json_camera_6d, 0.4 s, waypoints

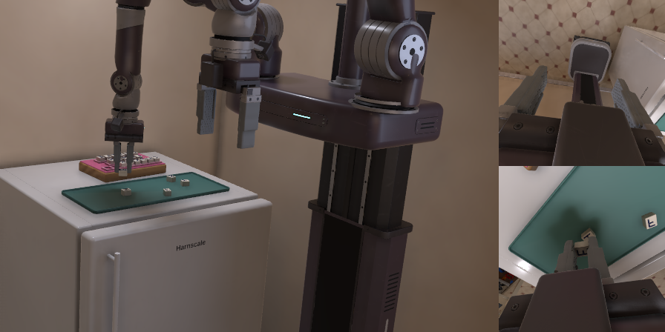R -325 3 1749, -9 96 27, 99 4 16, 20. L -39 -53 1095, -8 96 26, -65 -25 72, 94. Base. Camera 554, 8 -96 -26
{"right": {"position": [-0.325, 0.003, 1.749], "rotation": [-0.140, -0.276, 0.951, 0.986, 0.044, 0.158], "gripper": 0.020}, "left": {"position": [-0.039, -0.053, 1.095], "rotation": [-0.756, 0.110, -0.645, -0.650, -0.247, 0.719], "gripper": 0.094}, "base": [0.000, 0.000, 0.000]}

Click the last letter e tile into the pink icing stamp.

{"right": {"position": [-0.344, -0.012, 1.798], "rotation": [-0.804, -0.223, 0.552, 0.589, -0.162, 0.792], "gripper": 0.000}, "left": {"position": [-0.039, -0.053, 1.096], "rotation": [-0.756, 0.109, -0.646, -0.650, -0.247, 0.719], "gripper": 0.094}, "base": [0.000, 0.000, 0.000]}
